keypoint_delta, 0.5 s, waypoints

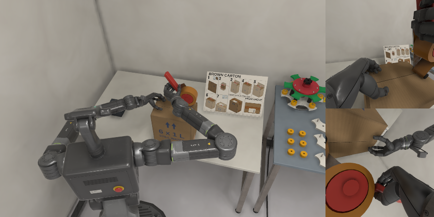R 1 1014 1118, 34 -5 94, -85 42 32, 17, tips 13 26 124, 22 57 124, 5 60 125, -12 61 121, -28 62 110. L -93 1179 1144, 71 70 -10, -31 19 -93, 53, tips 19 -15 124, 21 -83 125, 4 -83 125, -11 -96 121, -25 -89 109. Base. Camera 2228, -5 73 68, 100 7 0

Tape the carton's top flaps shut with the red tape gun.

R463500515487509504512495494t504533487i499493497m500495498r501494498l501495498 L500506501498500493501500502t497504499i500500500m500500500r499501500l498499500 B500500500
